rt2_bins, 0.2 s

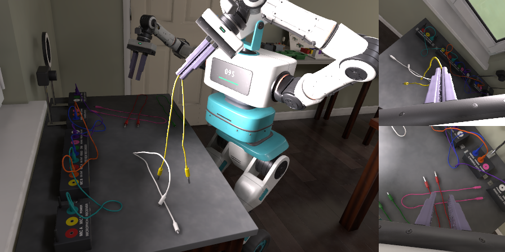R 296 -441 922, 38 17 -91, 42 -91 1, 30. L 476 107 1131, 55 -33 -77, 32 -77 55, 3. Base. Camera 961 666 1370, -61 -64 -47, -75 65 9

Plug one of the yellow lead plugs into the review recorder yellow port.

0 128 128 128 128 128 128 196 128 128 138 128 128 128 254 128 128 128
